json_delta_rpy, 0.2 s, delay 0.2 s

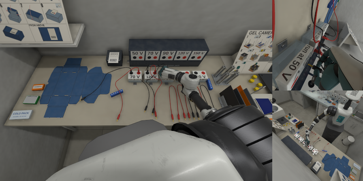R 486 -393 89, 91 -24 -33, 23 97 -7, 0, tips 19 34 107, 19 54 108, 7 45 62, -10 44 55, -22 42 50. Base. Head -20 60. Camera 54 -28 714, 46 -17 -87, -34 -94 0

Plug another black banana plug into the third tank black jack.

{"arm": {"position": {"x": -0.1, "y": 0.6, "z": -2.5}}}
